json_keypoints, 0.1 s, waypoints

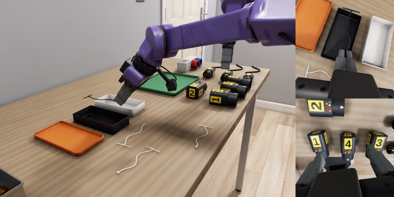R 545 -216 132, 0 0 -100, 0 -100 0, 94. L 798 137 89, 60 -5 -80, -3 -100 4, 3. Camera 480 708 346, 36 -86 -37, -93 -37 -2
{"right": {"points": [545.4, -216.2, 252.0, 545.4, -159.1, 132.0, 545.4, -273.1, 131.9]}, "left": {"points": [726.3, 143.2, 184.7, 798.1, 125.6, 89.5, 798.8, 149.0, 88.6]}}

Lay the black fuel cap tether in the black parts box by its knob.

{"right": {"points": [545.2, -216.3, 252.1, 545.2, -159.2, 132.1, 545.2, -273.2, 132.0]}, "left": {"points": [738.0, 160.2, 172.8, 814.6, 140.4, 82.0, 817.5, 160.2, 82.4]}}
